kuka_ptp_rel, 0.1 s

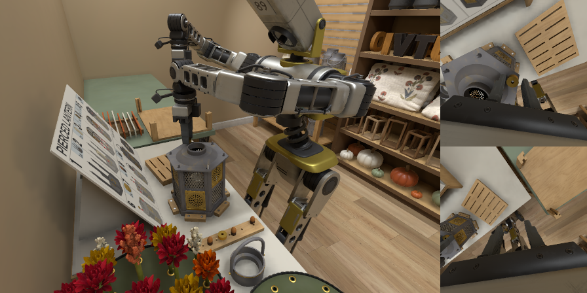R joints 128 81 -95 119 -68 114 -108, 307 -349 314, 0 0 -100, -48 -88 0, 45. L joints 100 2 -92 84 -81 90 -137, 406 -69 198, 0 1 -100, -63 -78 -1, 33. Torso joints 423. Base. Camera 654 588 546, -43 -76 -48, -87 49 0

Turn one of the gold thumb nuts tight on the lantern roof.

L: PTP_REL {A1 0.38, A2 0.02, A3 -0.47, A4 0.13, A5 0.41, A6 -0.38, A7 12.19}
